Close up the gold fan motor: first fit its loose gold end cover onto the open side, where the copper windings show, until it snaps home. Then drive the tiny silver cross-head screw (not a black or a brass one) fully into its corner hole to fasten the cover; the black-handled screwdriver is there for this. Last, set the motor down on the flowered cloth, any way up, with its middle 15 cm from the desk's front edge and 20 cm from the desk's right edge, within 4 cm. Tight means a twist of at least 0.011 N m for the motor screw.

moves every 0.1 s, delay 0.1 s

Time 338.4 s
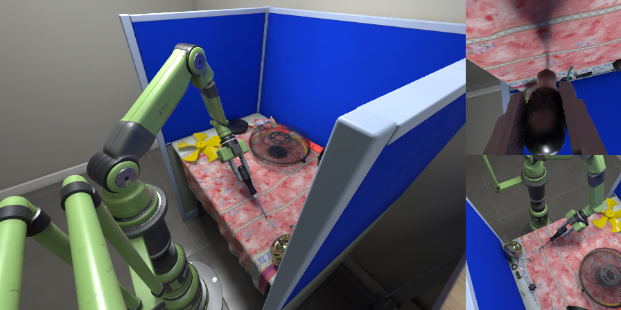C540 R514639374542566438583500556031

hold
R500500500
hold
R498494497498495504500
R495484492494487509500
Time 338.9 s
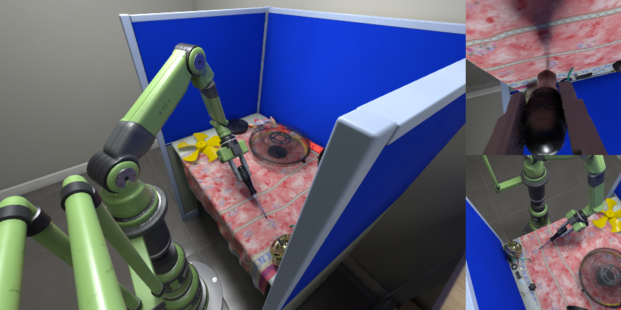C540 R513639374542566438582500557031

R493475484491480513500
R493473477489477514500
R494475469489476514500
R496478465489476514500
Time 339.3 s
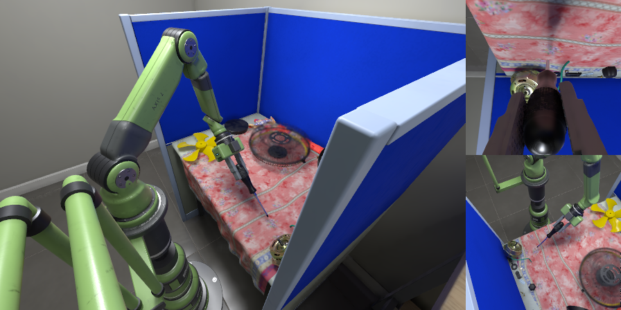C540 R511630367547567442563521575031

R499482462489476515500
R502486462488477515500
R505492464488477514500
R507497468489477514500
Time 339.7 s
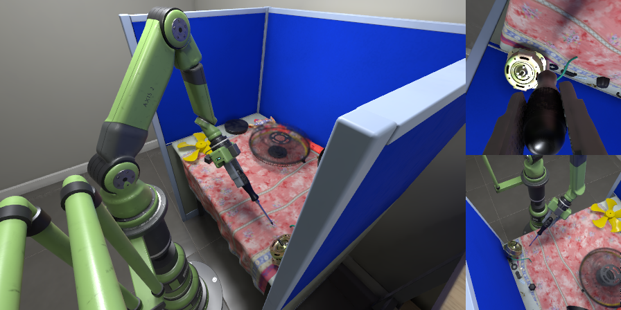C540 R511623351552569449525545586031

R506501477491481511500
R504501489495490506500
hold
R500500500
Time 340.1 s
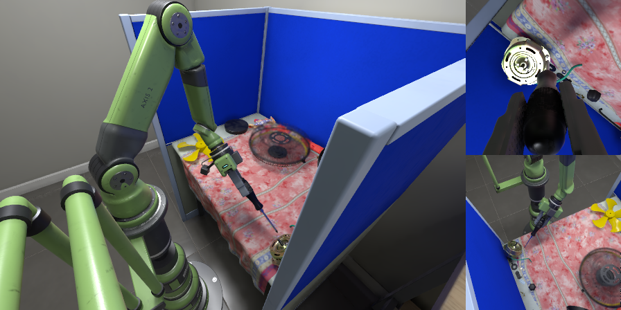C540 R513623345553570453505553584031

hold
R500500500498498501500
R501499498488486509500
R502499497476472518500
R503499497469464524500
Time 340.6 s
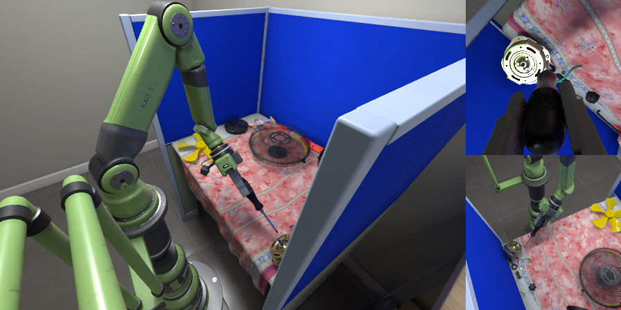C540 R513623345553570452498558582031

R503499498467461525500
R503498498467461525500
R503498498467462525500
R503499499467462525500
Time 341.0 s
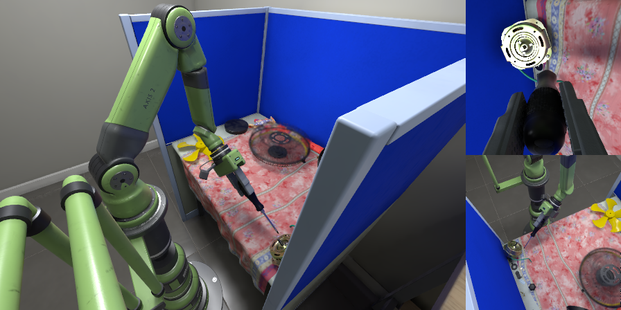C540 R514623344556566450444575536031

R503500500467461525500
R503500500467461525500
R504500501468462525500
R504500501467462525500
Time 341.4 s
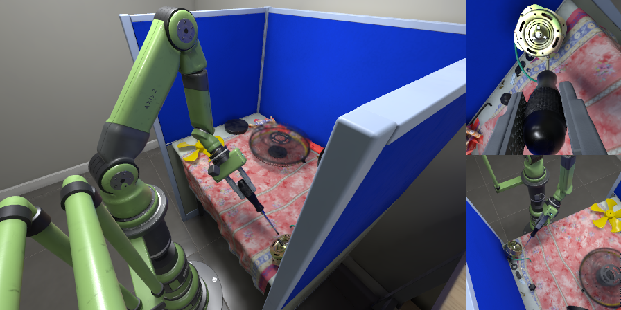C540 R516623344560564452420552469031

R503501501467462525500
R503501501467461525500
R502501502468462525500
R502502502468461525500
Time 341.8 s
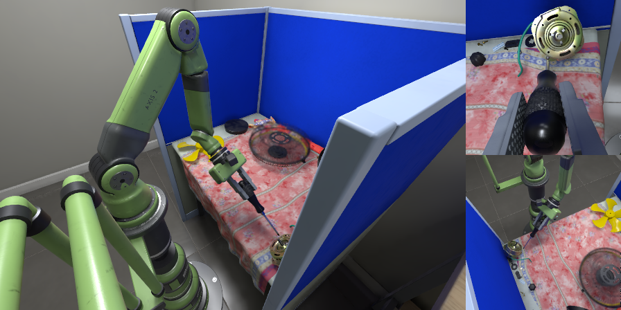C540 R517623344563564455441501419031

R502502502467461525500
R501503501467462525500
R501503502467462525500
R500503502468461526500
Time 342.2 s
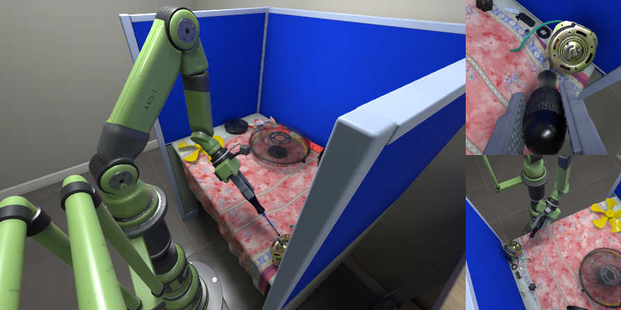C540 R518624345563566460496451413031

R500503501468461525500
R499503500467461525500
R499504500467461525500
R499503500467461525500
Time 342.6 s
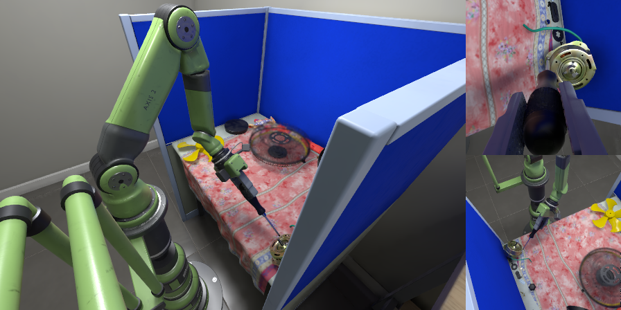C540 R518626345561570462553429454031

R499503499467462525500
R499503498467462525500
R499503498469464524500
R500502498480476516500
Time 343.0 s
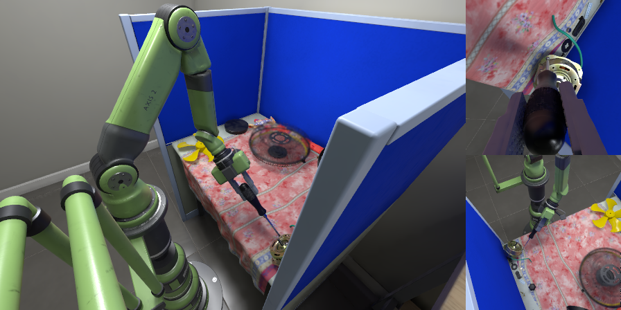C540 R517627345556572461582447521031

R501501499491489507500
R501501499
hold
R500500500500500500500
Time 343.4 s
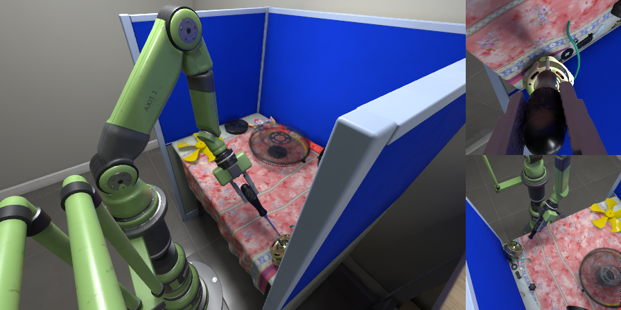C540 R517628344555573459581465547031

hold
hold
R501502499
R502504499
R502504498
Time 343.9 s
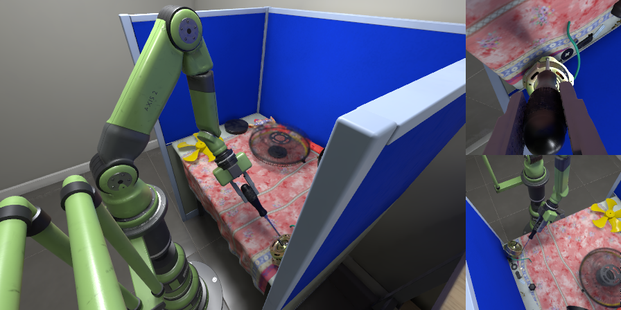C540 R518628344555573460581465547031

R502503499
R502502499501501499500
R502501499502502498500
hold
